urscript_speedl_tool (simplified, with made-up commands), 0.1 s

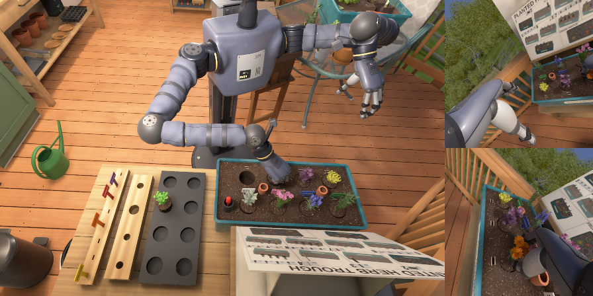R 226 740 396, 7 100 4, 82 -4 -58, 13, tips 13 32 124, 23 63 125, 6 56 123, -10 43 56, -22 42 51. L 441 507 548, 0 100 0, -41 0 91, 96, tips 15 12 123, 21 -106 124, 4 -106 125, -13 -107 122, -28 -104 102. Base. Camera 1699, 3 82 57, 100 -4 0

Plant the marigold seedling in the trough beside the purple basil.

right: speedl(in_tool([0.000, 0.000, 0.000, 0.00, 0.00, 0.00]), a=5)
right: rq_move(206)
right: set_thumb([-0.003, -0.013, 0.000])
right: set_index([-0.003, 0.017, 0.001])
right: set_middle([0.000, 0.017, -0.001])
right: set_ring([0.000, 0.000, 0.000])
right: set_little([0.000, 0.000, 0.000])
left: speedl(in_tool([0.000, 0.000, 0.000, 0.00, 0.00, 0.00]), a=5)
left: rq_move(0)
left: set_thumb([0.000, 0.000, 0.000])
left: set_index([0.000, 0.000, 0.000])
left: set_middle([0.000, 0.000, 0.000])
left: set_ring([0.000, 0.000, 0.000])
left: set_little([0.000, 0.000, 0.000])
set_base([0.000, 0.000, 0.00])
